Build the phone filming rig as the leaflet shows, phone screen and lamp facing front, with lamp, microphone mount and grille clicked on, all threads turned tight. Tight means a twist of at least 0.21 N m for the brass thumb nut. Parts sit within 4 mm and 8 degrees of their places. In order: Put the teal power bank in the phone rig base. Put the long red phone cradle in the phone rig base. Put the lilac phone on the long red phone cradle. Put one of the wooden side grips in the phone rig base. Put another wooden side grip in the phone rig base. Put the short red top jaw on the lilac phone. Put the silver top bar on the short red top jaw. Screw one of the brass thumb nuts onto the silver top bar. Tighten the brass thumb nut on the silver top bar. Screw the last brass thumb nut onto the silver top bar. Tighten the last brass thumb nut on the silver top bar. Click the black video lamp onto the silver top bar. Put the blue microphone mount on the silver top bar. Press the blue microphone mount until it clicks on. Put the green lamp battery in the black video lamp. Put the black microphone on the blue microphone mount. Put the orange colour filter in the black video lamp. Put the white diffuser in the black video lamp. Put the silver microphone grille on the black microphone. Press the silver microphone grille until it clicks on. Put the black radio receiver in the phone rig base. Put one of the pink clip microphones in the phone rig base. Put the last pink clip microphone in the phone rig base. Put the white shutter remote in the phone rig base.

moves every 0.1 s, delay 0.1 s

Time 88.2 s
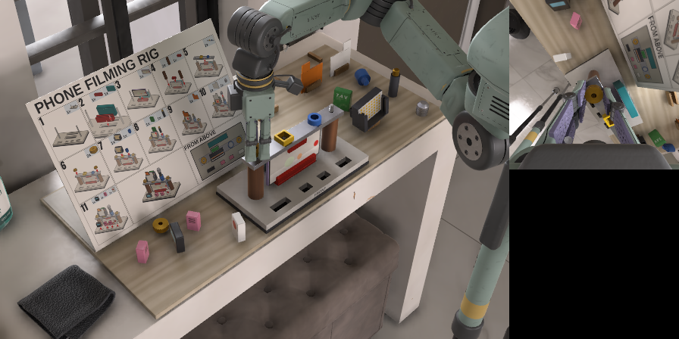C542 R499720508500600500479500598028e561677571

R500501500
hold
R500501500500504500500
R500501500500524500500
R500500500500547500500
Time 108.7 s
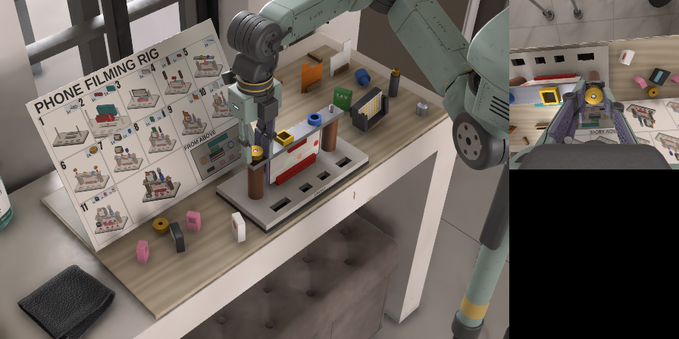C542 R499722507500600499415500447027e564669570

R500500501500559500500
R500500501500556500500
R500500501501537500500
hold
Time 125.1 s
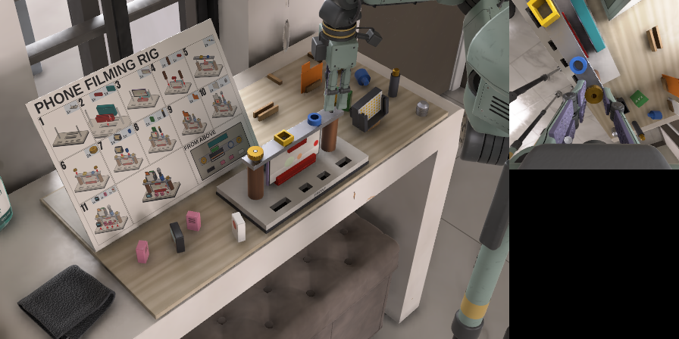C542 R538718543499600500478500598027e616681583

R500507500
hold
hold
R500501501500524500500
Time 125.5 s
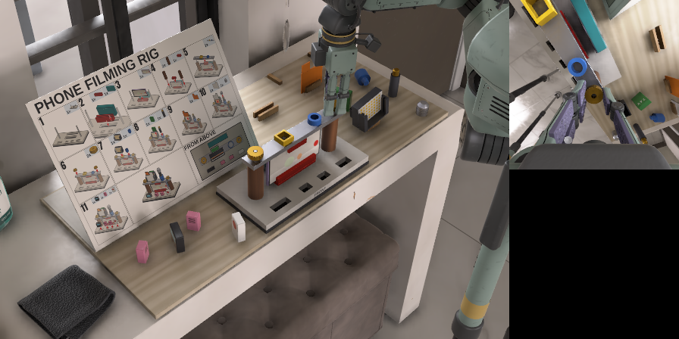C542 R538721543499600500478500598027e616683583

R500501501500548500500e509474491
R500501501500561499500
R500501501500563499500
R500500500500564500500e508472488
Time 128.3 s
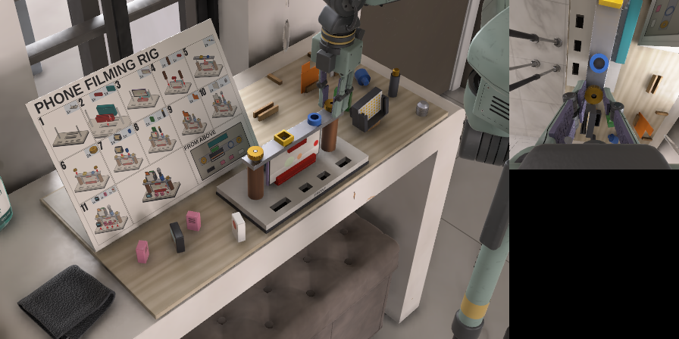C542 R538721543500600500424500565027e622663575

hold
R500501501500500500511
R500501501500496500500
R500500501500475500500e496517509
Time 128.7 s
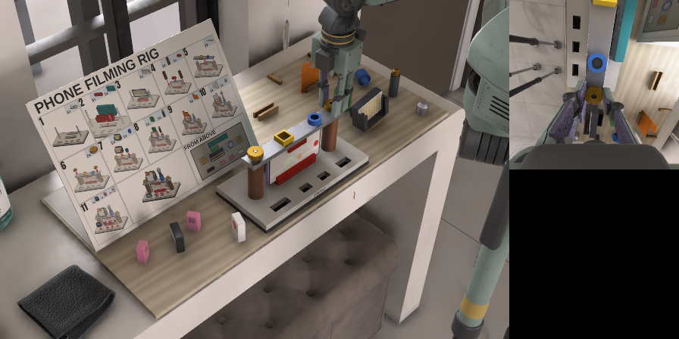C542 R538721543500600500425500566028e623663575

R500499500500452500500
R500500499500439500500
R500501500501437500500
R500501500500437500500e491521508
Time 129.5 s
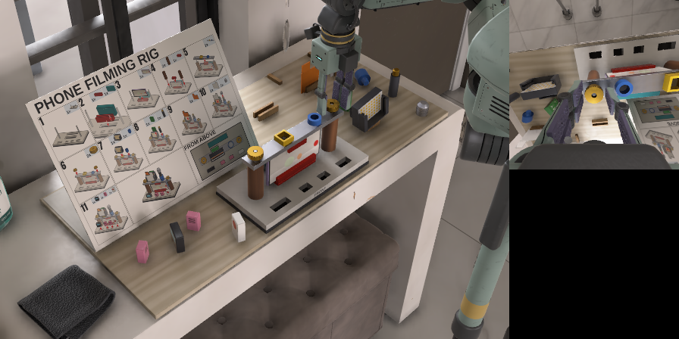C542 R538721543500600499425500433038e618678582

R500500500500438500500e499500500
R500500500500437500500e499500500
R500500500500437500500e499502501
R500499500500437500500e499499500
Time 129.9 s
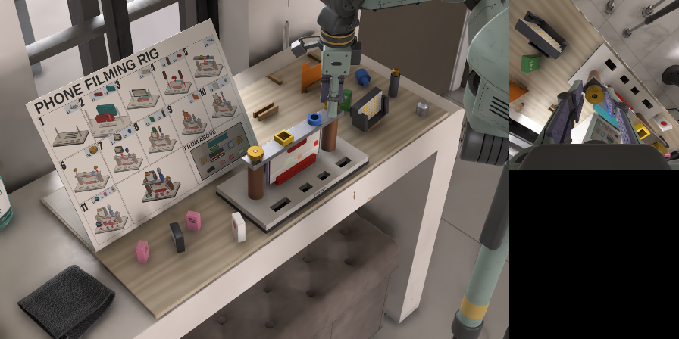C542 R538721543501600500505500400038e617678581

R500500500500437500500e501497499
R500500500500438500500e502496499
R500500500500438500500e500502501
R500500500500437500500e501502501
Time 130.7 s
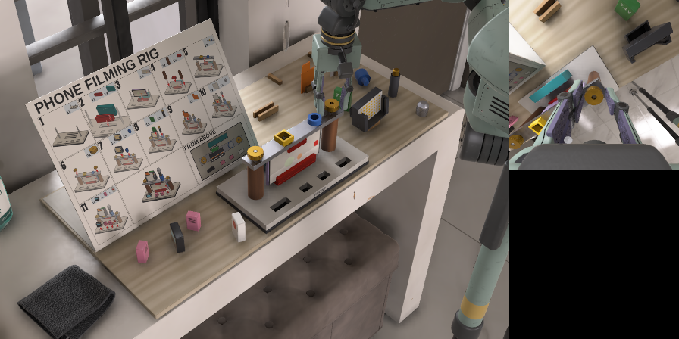C542 R538721544500600501597500525038e618678581

R500500500500436500500e499503501
R500500500500436500500e502500500
R500500500500440500481e500501500
R500500500500461500500
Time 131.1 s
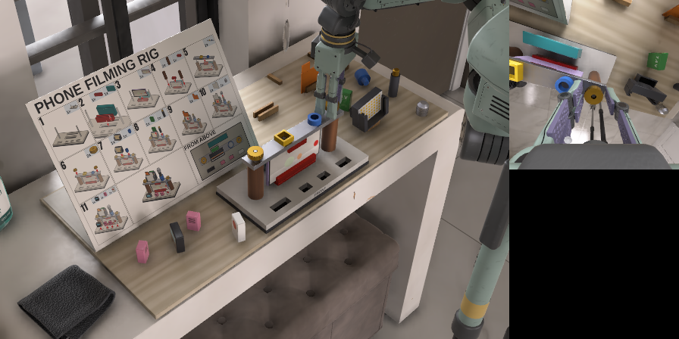C542 R538721543499600500541500591038e618678581

R500500500500488500500
R500500500500520500500
R500500500500544500500
R500500500500555500500e509468487
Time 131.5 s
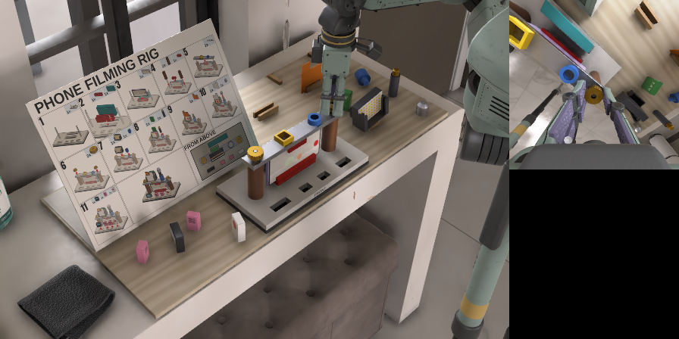C542 R538721543499600500519500598028e618678581

R500500500500558500500e507476490
R500500500500559500500e505486494
R500500500500558500500e500497499
R500500500500558500500e500496498
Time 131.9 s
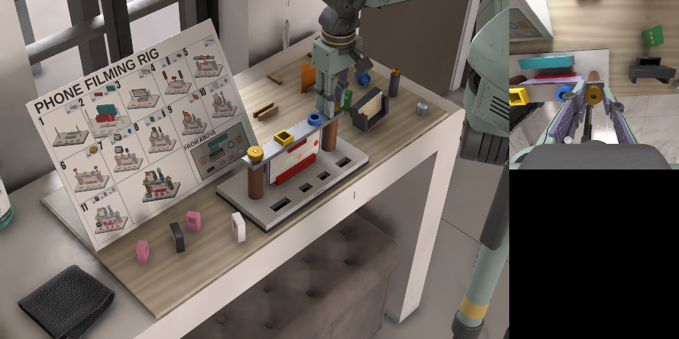C542 R538721543500600501584500555027e621669578

R499500500500558500490e499498499
R499500500500558500500e498503502
R499500500500558500500e499501501
R499500501500557500500e500499500
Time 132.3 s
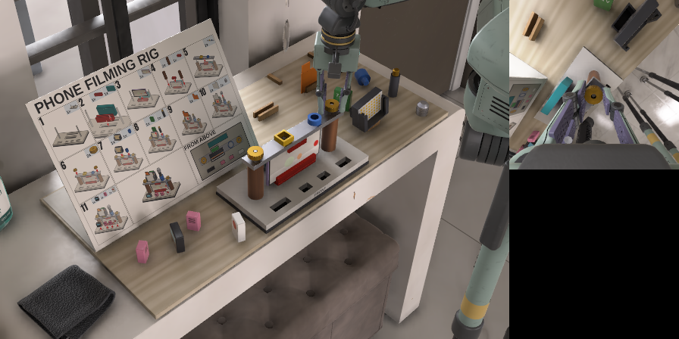C542 R538721543500600500597500475027e621668578

R499500501500558500500e499504502
R499500501500558500500e500501501
R499500501500558500500e500499500
R499500501500559500500e501498499
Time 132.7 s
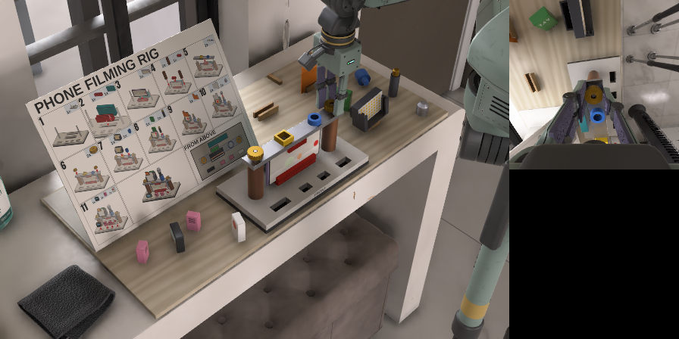C542 R538721543501600500548500412027e621669578

R499500501500559500500e501501500
R499500501500558500500e500502501
R499500501500558500500e500502501
R500500502500558500500e502502501
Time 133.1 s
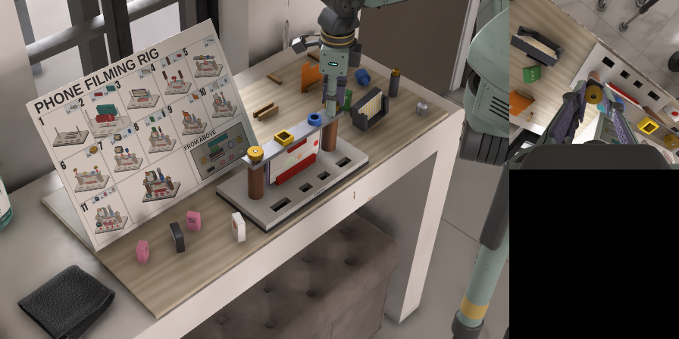C542 R538721543501600500467500406027e621668578

R500500502500559500500e501503501
R500500502500558500500e501502501
R500500501500558500500e502497498
R500500501500557500500e501499499
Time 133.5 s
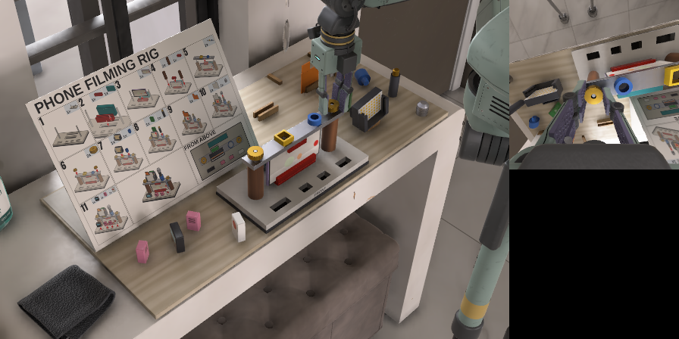C542 R538721543500600499408500460027e621669578

R500500501500558500500e500503501
R501500501500559500500e501499499
R501500501500555500500
R501500501500536500500
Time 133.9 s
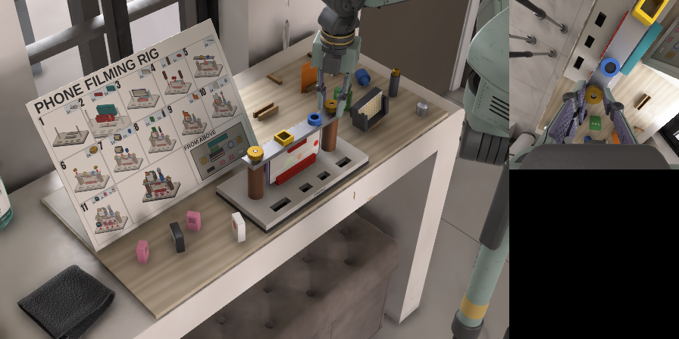C542 R537721543500600499408500540027e621668578

hold
hold
hold
R501500501500500500511
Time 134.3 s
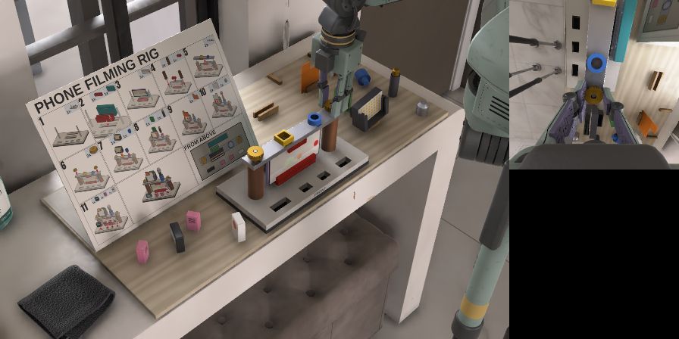C542 R537721543499600499425500567027e622664575

R501500501500495500500e497505502
R501500501500474500500e495518509
R500500500500451500500
R499501500500439500500
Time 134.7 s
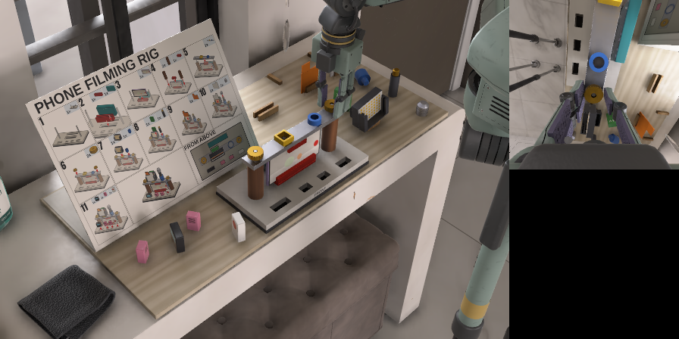C542 R538721543499600499417500556038e622667577

R500500499501437500500
R500500500501438500500e492518507
R500500500500438500500e497503501
R500500500500436500500e499500500
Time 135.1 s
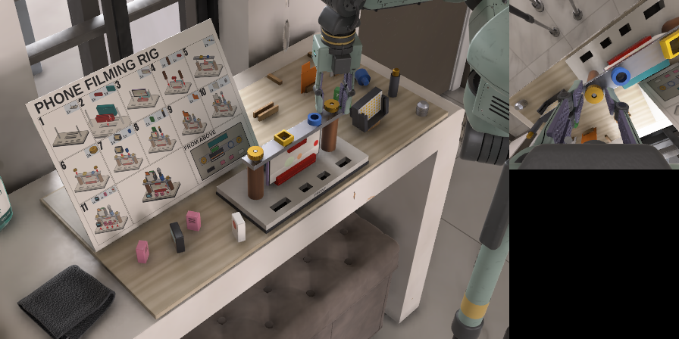C542 R538721543500600500404500473038e618678581

R501500500500438500500e499498499
R500500500500437500500e501496499
R500500500500437500500e499502501
R500500500500437500500e499502501
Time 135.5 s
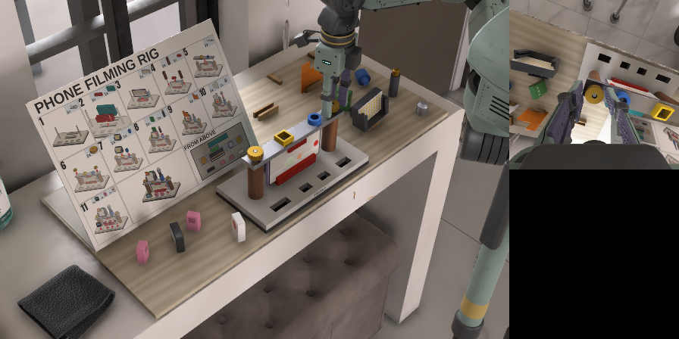C542 R538721543500600500461500408038e618677581

R500501500500436500500e500500500
R500500500500436500500e500497499
R500500500500438500500e502499500
R500500500500438500500e500502501
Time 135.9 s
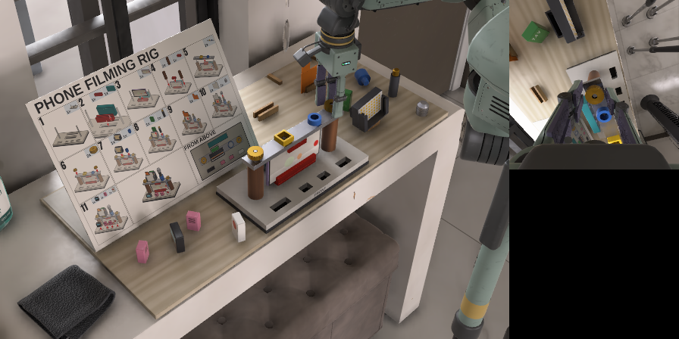C542 R538721543501600500548500412038e617677581

R500500500500437500500e499503501
R500500500500437500500e501499500
R500500500500437500500e501495498
R500500500500437500500e501502501
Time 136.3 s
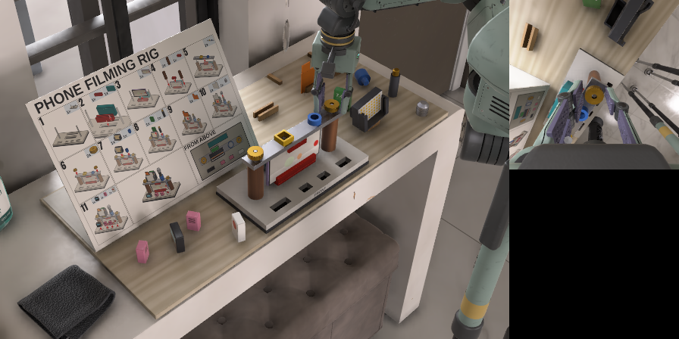C542 R538721543500600500598500481038e617678582

R500500500500437500500e500501500
R500500499500435500500e500501500
R500500500500436500500e500500500
R500500500500438500500e501500500
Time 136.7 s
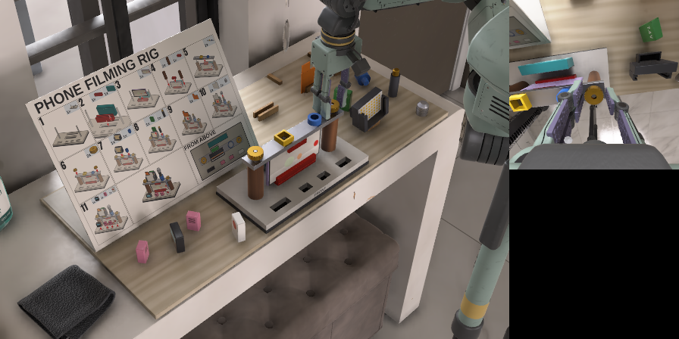C542 R538721543500600501576500565038e618678581

R500500500500441500481e498506502
R500500500500461500500
R500500500500487500500
R500500500500520500500
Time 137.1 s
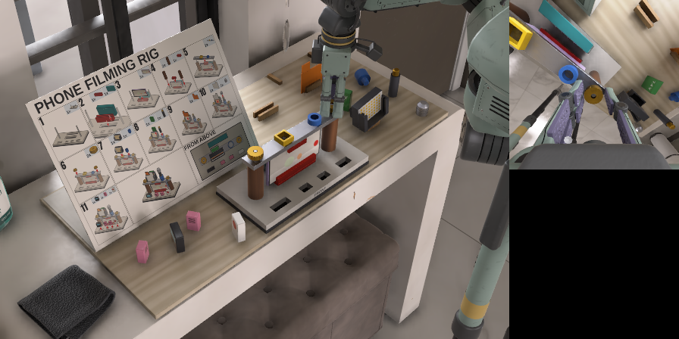C542 R538721543499600500509500600033e617680582

R500500500500544500500e509475491
R500500500500557500500
R500500500500558500500
R500500500500558500500e504486494
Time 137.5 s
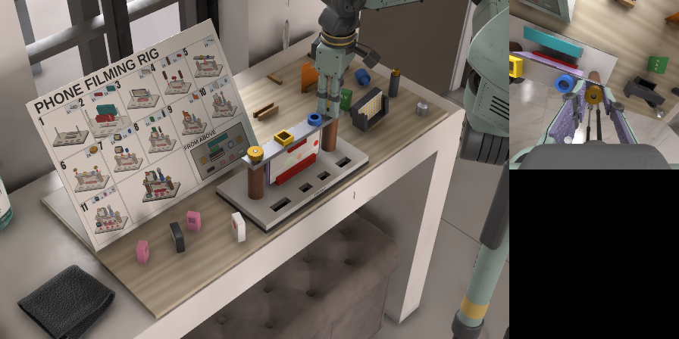C542 R538721543500600500555500583028e620672579

R500500500500558500500e500497499
R500500500500559500500e499501501
R499500500500557500500e498500500
R499500500500557500500e499502501
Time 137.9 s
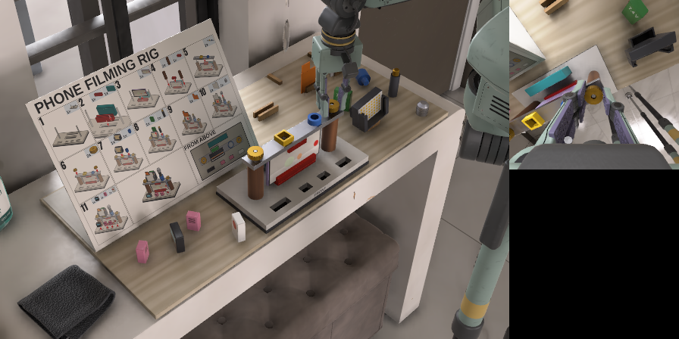C542 R538721543500600501599500515027e621668578

R499500500500558500500e500497499
R499500500500558500500e500499500
R499500501500558500500e499502501
R499500501500558500500e500500500
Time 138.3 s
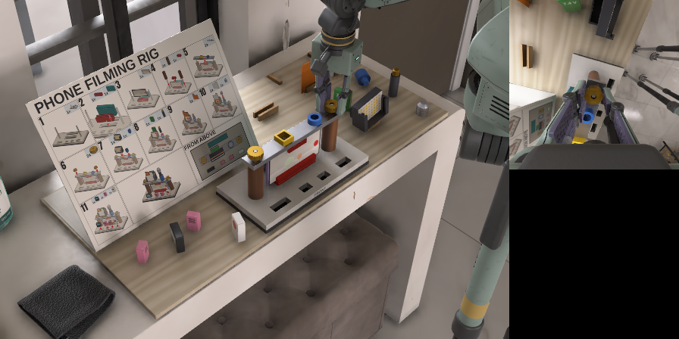C542 R538722543500600500579500438027e621668577

R499500501500559500500e500501501
R499500501500558500500e499504502
R499500501500558500500e500500500
R499500501500558500500e500501500
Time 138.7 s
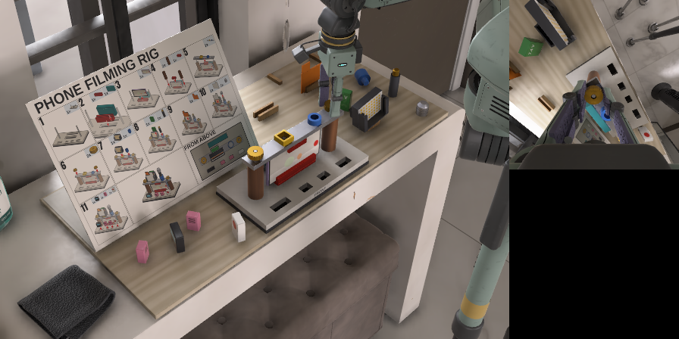C542 R538722543500600500508500400027e621669578

R499500501500559500500e501498499
R499500502500559500500e501500500
R500500502500559500500e499503501
R500500502500558500500e501501500
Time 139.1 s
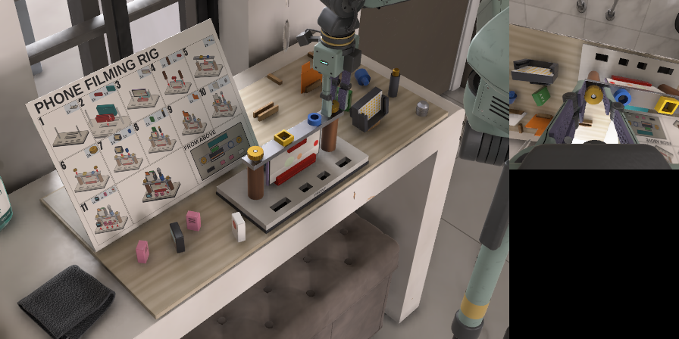C542 R538722543500600500432500427027e621668578

R500500502500558500500e502499499
R500500501500558500500e500499499
R500500501501559500500e502497499
R501500501501558500500e501498499
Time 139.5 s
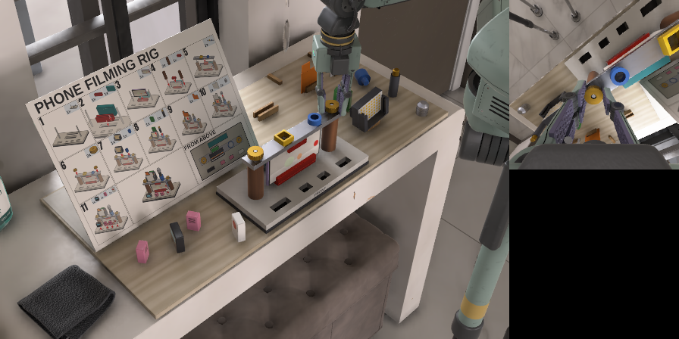C542 R537722543500600499400500500027e621668578

R501500501500555500500e503495497
R501500501500535500500
hold
hold
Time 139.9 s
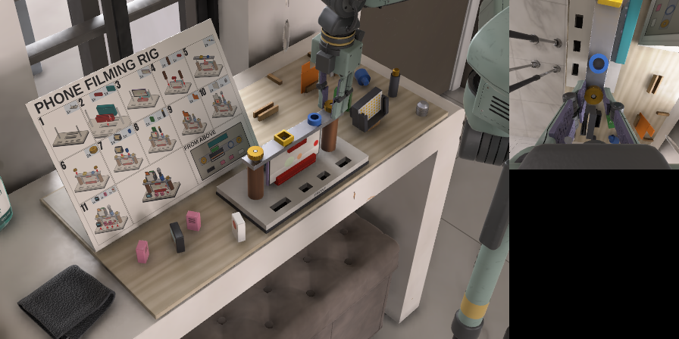C542 R537722543499600499424500565027e622666577

hold
R501500501500500500511
R501500501500496500500
R501500501501475500500
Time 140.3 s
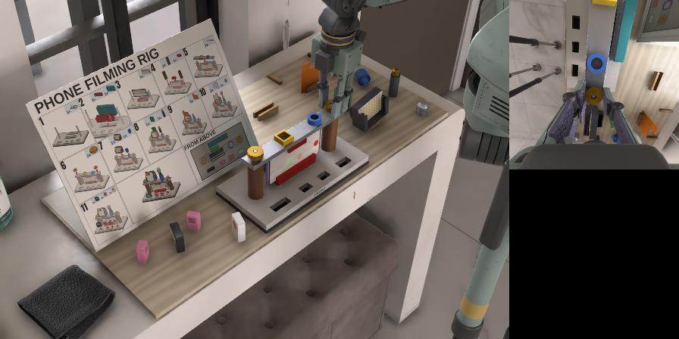C542 R538722543499600499425500566029e622666576

R500500500501451500500
R499500499500439500500e488534515
R499500500500436500500e488530512
R500501500500437500500e493516506
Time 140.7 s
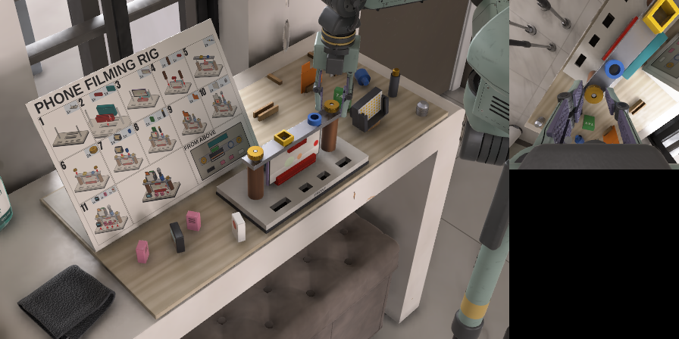C542 R538722543499600499400499506039e620675580

R500500500501437500500e498499500
R501500500501438500500e500495498
R500500500500436500500e498498499
R500500500500438500500e500498499
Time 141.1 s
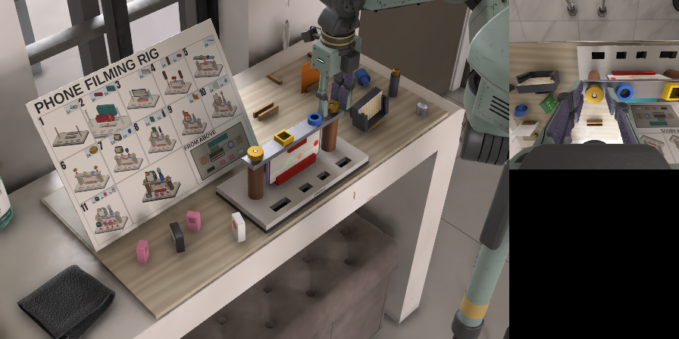C542 R538722543500600500433500426039e618677581

R500500500500438500500e499502501
R501500500500437500500e499503501
R500500500500436500500e500497499
R500500500500438500500e501495498
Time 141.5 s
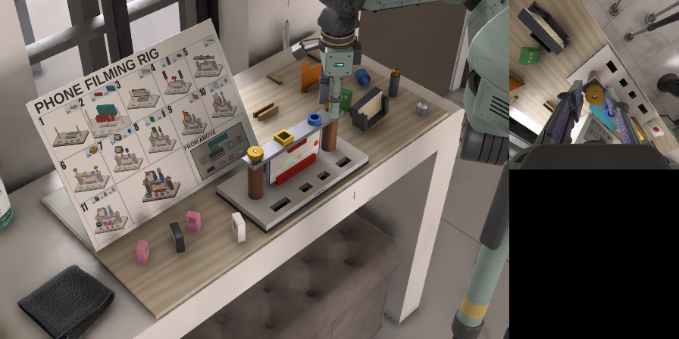C542 R538722543500600500517500401039e618678582

R500500500500438500500e499501500
R500500500500436500500e499502501
R500500500500437500500e500501501
R500500500500437500500e500500500
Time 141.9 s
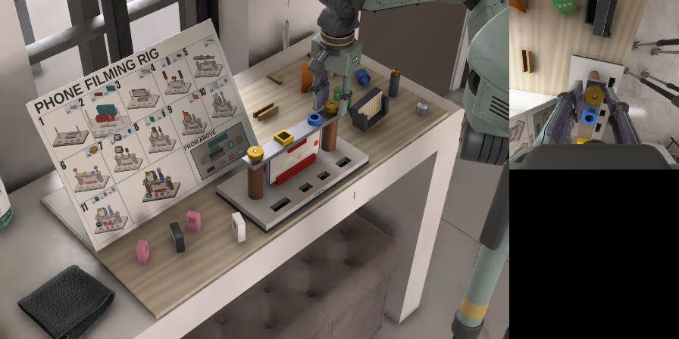C542 R538722543500600500587500450039e617678581

R500500500500437500500e502497499
R500500500500437500500e500501500
R500500500500438500500e500502501
R500500499500436500500e500501500
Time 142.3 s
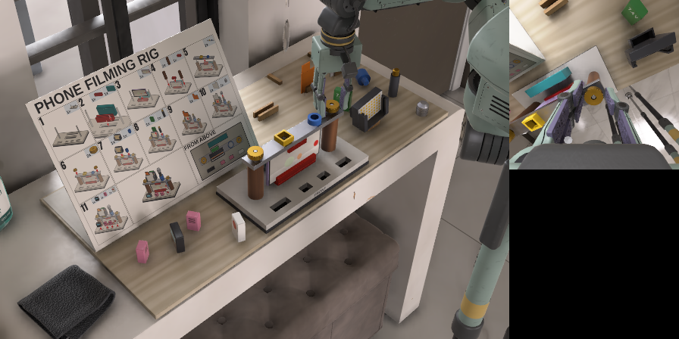C542 R538722543500600500593500536039e618677581

R500499500500437500500e499503501
R500500500500437500500e500501500
R500500500500440500481e497507502
R500500500500461500500
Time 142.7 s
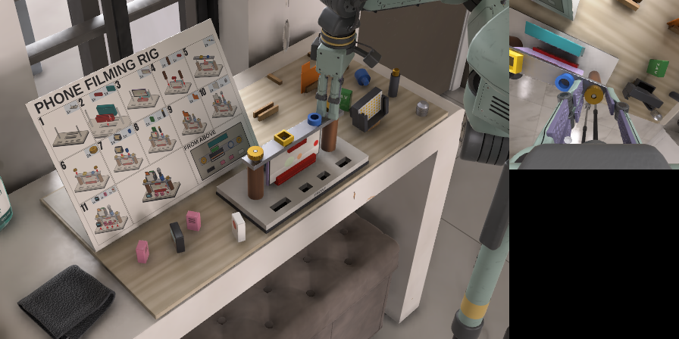C542 R538722543500600500531500595038e618679582

R500500500500487500500
R500501500500520500500
R500501500500544500500e509476492
R500501500500557500500
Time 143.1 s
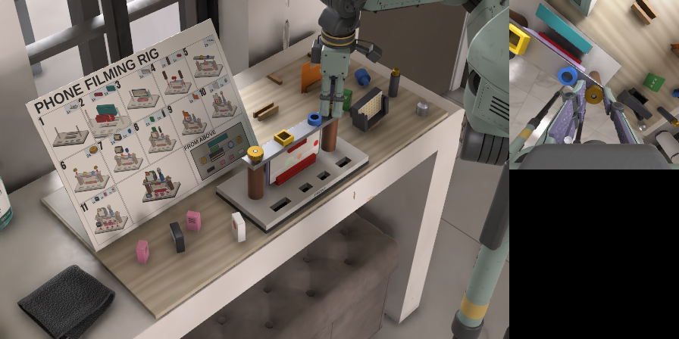C542 R538722543499600500527500596028e617680582

R500501500500558500500
R500501500500558500500e505483492
R500501500500558500500e500496498
R500501500500558500500e499499499
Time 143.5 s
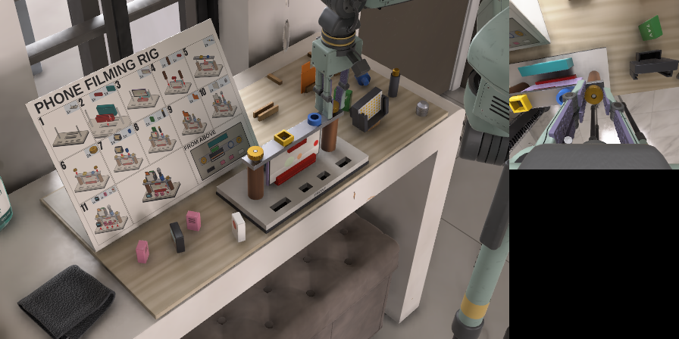C542 R538722543500600500589500546028e621669578

R500501500500558500500e498502501
R499501500500558500500e500498499
R499501501500559500500e499499500
R499501501500559500500e500503502
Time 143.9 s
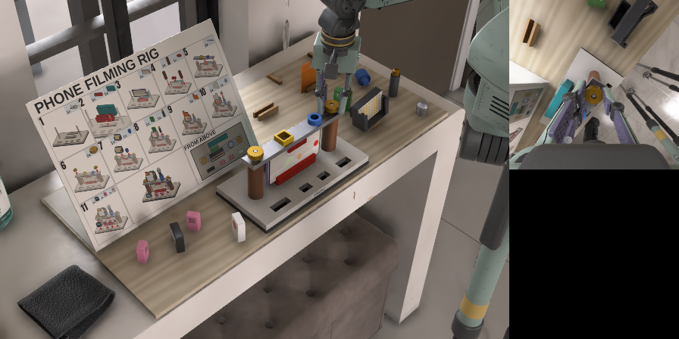C542 R538722543500600501594500466028e621669578

R499501501500559500500e499501501
R499501501500558500500e500499500
R499501501500559500500e500500500
R499501501500558500500e500501500
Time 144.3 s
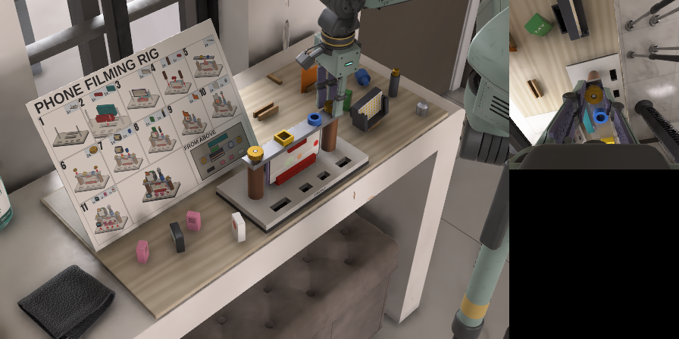C542 R538722543500600500538500407028e621668578

R499501501500558500500e500502501
R500501501500559500500e500502501
R500501501500559500500e502498499
R500501501500559500500e501500500
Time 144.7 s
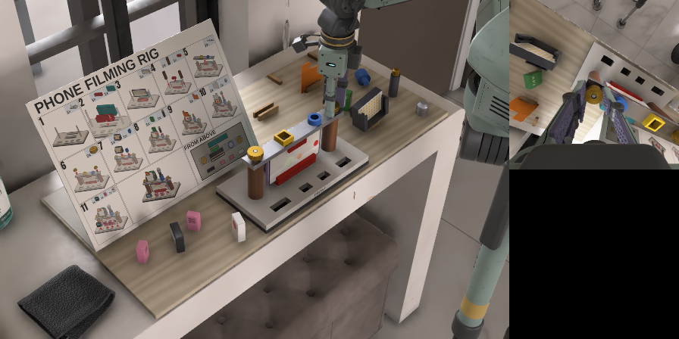C542 R538722543500600500458500409028e621669578

R500501501500559500500e500504502
R500501501500559500500e501501500
R500501501500559500500e501501500
R500501501500558500500e502498499
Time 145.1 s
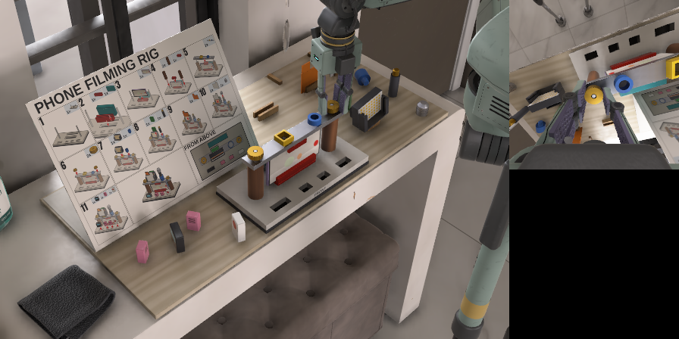C542 R538722543500600500405500470028e621669578

R500501501500557500500e502498499
R500501501500558500500e504489494
R500501501500554500500e503494497
R500501501500536500500e501500500
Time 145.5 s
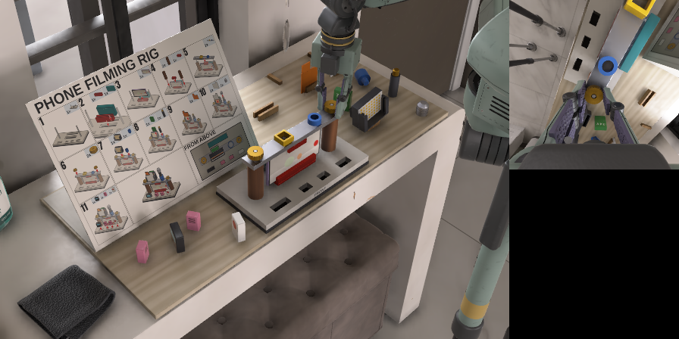C542 R538722543500600499413500549028e622667577

R500501501500515500500
hold
hold
R500501501500499500511
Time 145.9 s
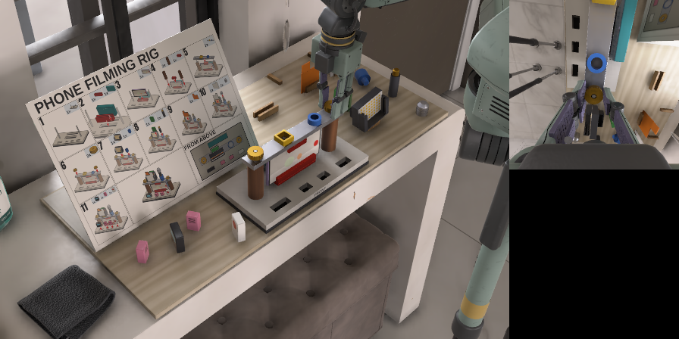C542 R538722543500600499426500567027e622667577

R500501501501495500500
R500500500500474500500e495515507
R500499499500452500500
R500500500500440500500e489534514
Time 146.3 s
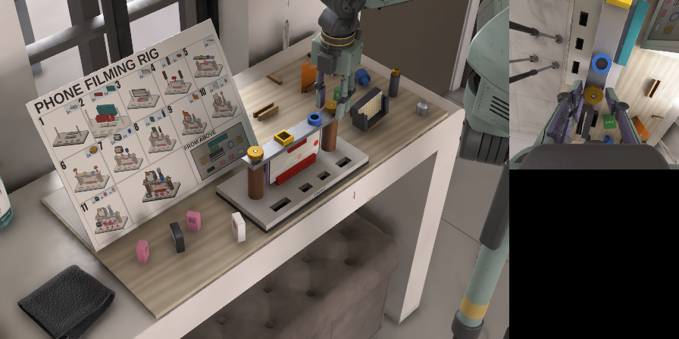C542 R538722543500600499412500548039e621669578

R500501500500437500500e491523509
R500501500500436500500e495513505
R500500500500437500500e499501501
R500500500500437500500e500494498
